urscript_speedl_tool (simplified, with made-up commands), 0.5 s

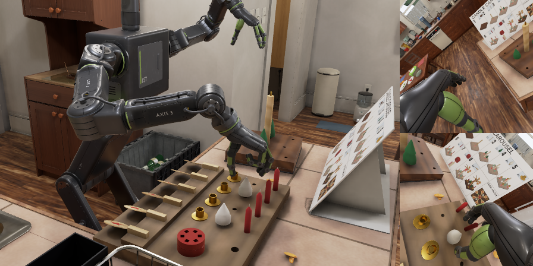R 135 459 901, 1 100 0, 98 -1 18, 58, tips 15 10 125, 23 83 126, 6 83 125, -10 40 66, -22 39 59. L 194 242 1585, 0 100 0, -91 0 41, 96, tips 15 12 123, 21 -106 124, 4 -106 125, -13 -107 122, -28 -104 102. Base. Camera 563, 1 37 93, 100 -3 0

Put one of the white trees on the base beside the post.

right: speedl(in_tool([-0.001, -0.001, 0.077, 0.00, 0.00, 0.00]), a=5)
right: rq_move(141)
right: set_thumb([0.000, 0.016, 0.000])
right: set_index([0.000, -0.017, 0.000])
right: set_middle([0.000, -0.019, 0.000])
right: set_ring([0.000, 0.000, 0.000])
right: set_little([0.000, 0.000, 0.000])
left: speedl(in_tool([0.000, 0.000, 0.000, 0.00, 0.00, 0.00]), a=5)
left: rq_move(0)
left: set_thumb([0.000, 0.000, 0.000])
left: set_index([0.000, 0.000, 0.000])
left: set_middle([0.000, 0.000, 0.000])
left: set_ring([0.000, 0.000, 0.000])
left: set_little([0.000, 0.000, 0.000])
set_base([0.000, 0.000, 0.000])
